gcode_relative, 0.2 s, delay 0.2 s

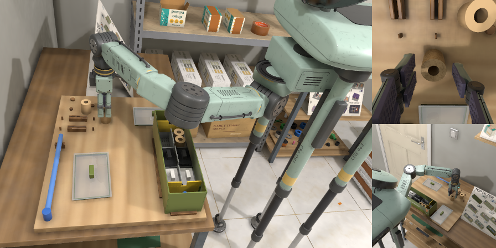R 743 -142 84, 0 0 -100, 0 -100 0, 50. Base. Camera 730 754 779, -24 -74 -63, -97 18 16

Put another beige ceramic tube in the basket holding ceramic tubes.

G91 G1 X0.0 Y-0.1 Z-0.5
